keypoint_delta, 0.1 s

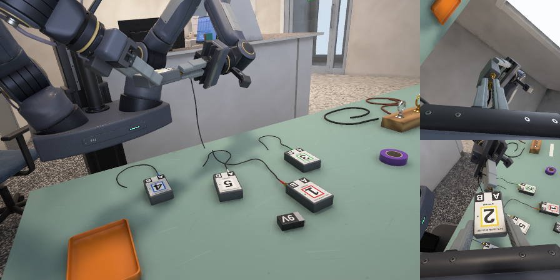R -139 84 540, 50 66 56, 75 0 -66, 54. L -69 90 611, -66 1 -75, 37 -86 -34, 7. Camera 362, -4 40 92, 100 9 0

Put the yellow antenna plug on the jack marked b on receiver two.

R500500500507499494492500506 L488500510497506502502494497
